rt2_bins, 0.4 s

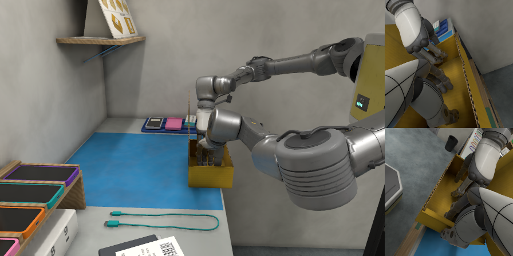R 565 -216 892, -1 -20 -98, 8 98 -20, 4, tips 16 37 134, 25 56 135, 7 59 134, -11 61 130. L 558 -78 872, 0 0 -100, -28 96 0, 43, tips 14 -22 133, 25 -81 135, 6 -82 135, -11 -84 131. Base. Camera 633 732 1316, -1 -94 -34, -100 0 3

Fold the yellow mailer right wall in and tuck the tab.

0 143 136 129 128 128 128 255 128 128 128 128 128 128 128 128 128 128 128 128 143 136 129 128 128 128 138 127 130 128 128 126 128 128 128 128 128 128 128 128 128 128
